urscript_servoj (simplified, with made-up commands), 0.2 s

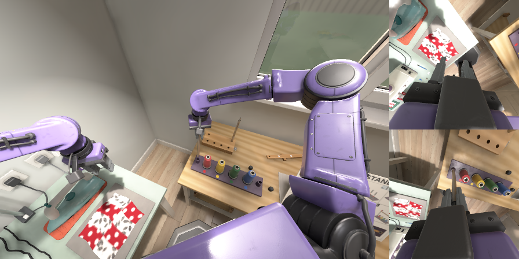R joints 128 34 45 105 -42 -76 84, 493 -169 283, 0 0 -100, -19 -98 0, 13. L joints 155 42 26 123 -35 -74 62, 420 228 330, 0 0 -100, -9 -100 0, 40. Torso joints 829. Base. Camera 124 -24 782, 62 -21 -76, -31 -95 0
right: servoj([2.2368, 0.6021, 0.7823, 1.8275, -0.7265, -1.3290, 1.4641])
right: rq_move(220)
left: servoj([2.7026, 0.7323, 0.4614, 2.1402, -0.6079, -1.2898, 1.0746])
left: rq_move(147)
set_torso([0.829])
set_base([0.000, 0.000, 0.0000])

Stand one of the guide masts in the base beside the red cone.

right: servoj([2.2412, 0.5979, 0.7805, 1.8475, -0.7292, -1.3171, 1.4780])
right: rq_move(255)
left: servoj([2.7035, 0.7331, 0.4608, 2.1414, -0.6089, -1.2892, 1.0748])
set_base([0.000, 0.000, -0.0001])
